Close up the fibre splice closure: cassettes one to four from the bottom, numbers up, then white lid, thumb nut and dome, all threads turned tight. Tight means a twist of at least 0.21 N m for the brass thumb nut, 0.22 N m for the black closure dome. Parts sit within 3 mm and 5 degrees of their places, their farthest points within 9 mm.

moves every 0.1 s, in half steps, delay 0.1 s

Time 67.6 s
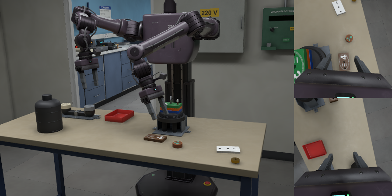C513 R426572622510599493442500419065e412488701 L511601581536590476444500417074e546505618

R381490515504508509500 L477534508500482502500e448536529
R383490515506508509500 L487528504500488502500e463530523
R387490516506508509500 L498522502
R401492513505508507500
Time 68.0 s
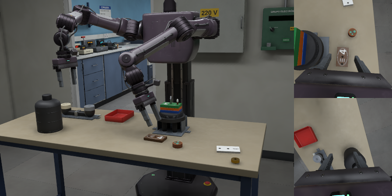C513 R398570626505600497437500422065e413488699 L506608582538590481455500411074e539510622

R417492511503506506500 L504500501
R433504512503504506500
R445514510503504506500
R467522506
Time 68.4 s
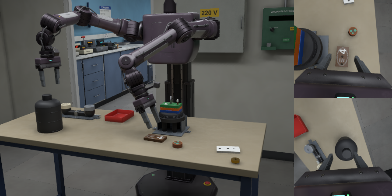C513 R380570628501600499434500425065e415490693 L506609582538590481455500411074e539510622

R486524502
R498514502
hold
R505498503
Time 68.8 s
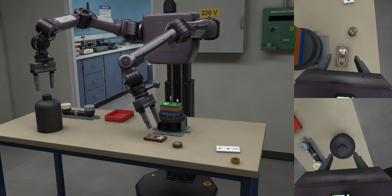C513 R376575628500600500433500426065e415492692 L506609582538590481455500411074e539510622

hold
hold
hold
R507498503 L507500503
R509496503 L509500503
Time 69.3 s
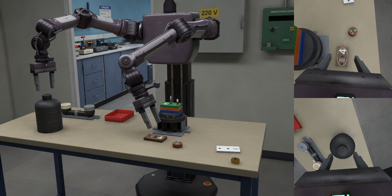C513 R377575628500600500433500426065e415492692 L507609582538590481455500411074e539510622

hold
hold
hold
L505510503
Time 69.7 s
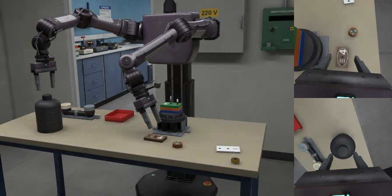C513 R377574628500600500433500426065e415491693 L507609582538590481455500411074e540510622

L505526503
L504540501
L502546502498500500500
R505498503 L502542502
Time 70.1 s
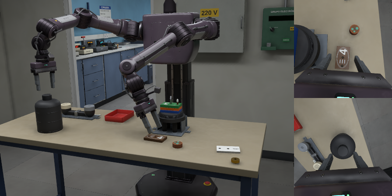C513 R377574628500600500433500426065e415491693 L507617582538590481455500411074e538516623

L504534501
L505526503
L505516503
L504506501
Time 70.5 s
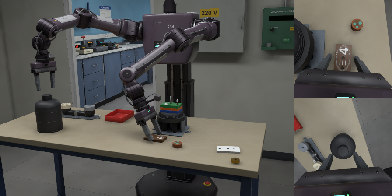C513 R377574628500600500433500426065e414491693 L507623582538590480455500411074e536521625

hold
hold
L503498504500500500460
L505498503500500500460
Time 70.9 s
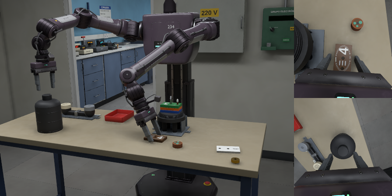C513 R377574628500600500433500426065e414491693 L507624582538590480455500411074e536522625

L505498503500500500460
hold
L505498503500500500460
L505498503500500500490
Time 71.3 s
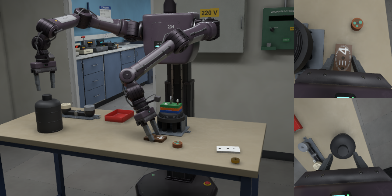C513 R377574628500600500433500426065e414491693 L507624582539590480455500411053e536522626

L505498503500500500490
L504498501500500500490
hold
L505498503
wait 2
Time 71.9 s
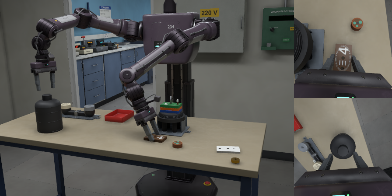C513 R377574628500600500433500426065e414491693 L507624582539590480455500411053e536522626

hold
hold
hold
L507498503
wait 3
L505480503
L505462503500502500500
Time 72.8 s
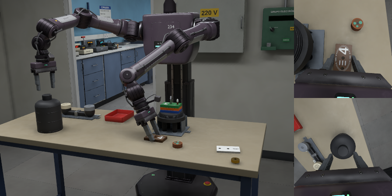C513 R377574628500600500433500426065e414491693 L507623582539590481455500411053e537521625

L506446501500512500500
L507436503500526500500
L504432501500544500500
L504436501500556500500e538422483
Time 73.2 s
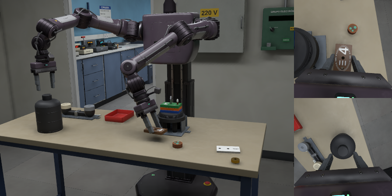C513 R377574628500600500433500426065e414491693 L507611582535590475442500418053e544507619

L505442503500562500500
L503448504502564500500
L501452504502564500500
L501454506500564500500e562462485
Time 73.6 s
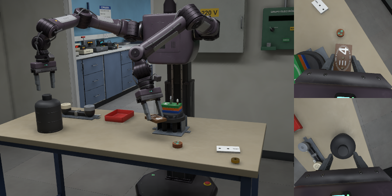C513 R377574628500600500433500426065e414491693 L507599582520590462411500455053e555491617

L503456508500564500500e579482478
L506458509500564500500e578480484
L506462511500564500500e576474493
L507464515500564500500e582490492
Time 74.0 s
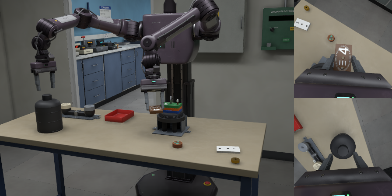C513 R377574628500600500433500426065e414491693 L508589584499590457400500503053e572485614

L509468519500564500500
L512470520500564500500
L512472522502566500500
L515476526502566500500e586512505
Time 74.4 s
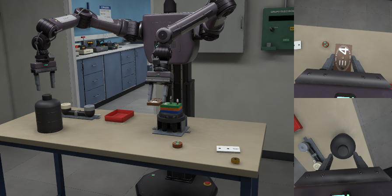C513 R377574628500600500433500426065e414491693 L509582588477590464417500555053e591482614

L519480529500564500500
L522484531500564500500
L522486535500566500500e571524514
L525490538500566500500e563530513
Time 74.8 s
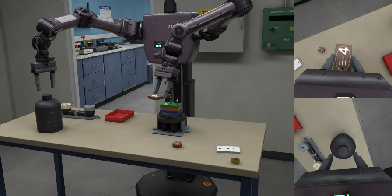C513 R377574628500600500433500426065e414491693 L513578594464590477447501585053e609486617

L529496540500566500500e549518516
L532496541500566500500e537506516
L534500543502564500500e533514513
L532502543500562500500e524520508
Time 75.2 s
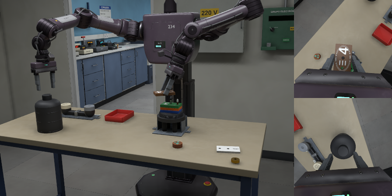C513 R377574628500600500433500426065e415491693 L519577603457590497495500600053e619489621

L529506538500554500500
L526506530500544500500
L520510521500530500500
L512512512500518500500e497510494
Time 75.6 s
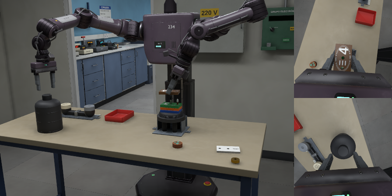C513 R377574628500600500433500426065e415492692 L525579610459590514534500594053e622491622

L505508507500510498500e492508491
L503502504
L502498502500500500500
hold
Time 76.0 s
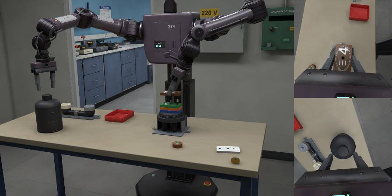C513 R377574628500600500433500426065e415491692 L526580611461590516538500592053e622493622

L502500502
L500502500
L500502498
L500504500
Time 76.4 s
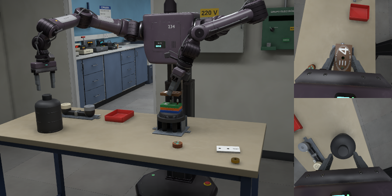C513 R377574628500600500433500426065e414491693 L526581611460590516538500593053e622493621

L500508502
L502510502
L502510502
L502510502
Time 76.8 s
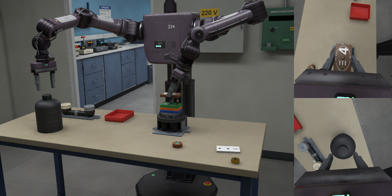C513 R377574628500600500433500426065e415491693 L525583611460590516538500593053e621494621

L502510502
L502510502
L500510502
L500510502
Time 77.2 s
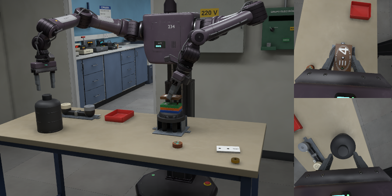C513 R377574628500600500433500426065e415491693 L526586611460590516538500593053e621495620

L502508502
L502506502
hold
hold
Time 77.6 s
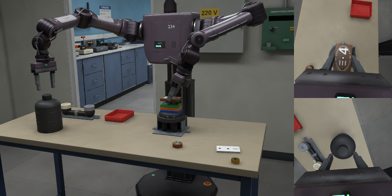C513 R377574628500600500433500426065e415491693 L525587611460590516538500593053e620495620

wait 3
L500498502
hold
L500498500
hold
hold
L502508502
